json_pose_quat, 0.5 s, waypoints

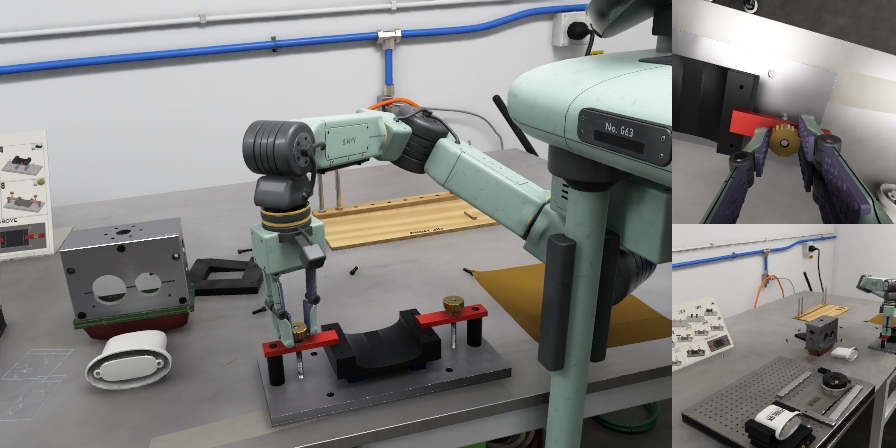R 263 454 103, -1 0 -100, -23 97 0, 28. Base. Camera -461 563 516, 91 -22 -35, -25 -97 -6
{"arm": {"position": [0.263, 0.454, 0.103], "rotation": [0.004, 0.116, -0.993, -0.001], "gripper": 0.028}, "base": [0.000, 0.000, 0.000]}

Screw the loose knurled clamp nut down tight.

{"arm": {"position": [0.264, 0.455, 0.103], "rotation": [0.001, -0.423, -0.906, 0.001], "gripper": 0.018}}
